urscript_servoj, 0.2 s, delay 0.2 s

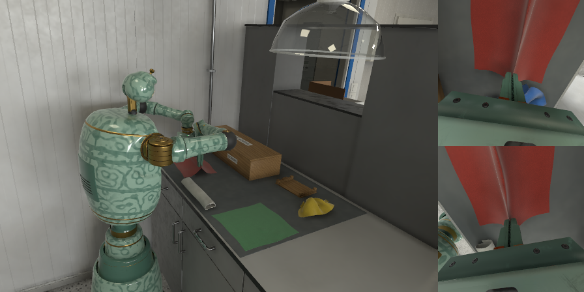R joints 98 14 -95 94 -122 103 -26, 454 -11 961, -1 -1 -100, 96 -28 -1, 2. L joints 104 39 -104 94 -115 95 -80, 518 197 961, 0 -1 -100, -96 27 0, 2. Torso joints 317. Base. Camera -532 -1219 1644, 64 69 -34, 74 -67 5
servoj([1.7141, 0.2388, -1.6609, 1.6417, -2.1265, 1.8024, -0.4503]) # right
rq_move(250) # right
servoj([1.8155, 0.6723, -1.8067, 1.6473, -1.9998, 1.6659, -1.3930]) # left
rq_move(250) # left
set_torso([0.317])
set_base([0.000, 0.000, 0.0000])

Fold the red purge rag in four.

servoj([1.8017, 0.2735, -1.6453, 1.6050, -2.0619, 1.8543, -0.5623]) # right
rq_move(254) # right
servoj([1.8881, 0.6066, -1.7890, 1.5670, -1.9568, 1.7467, -1.4346]) # left
rq_move(254) # left
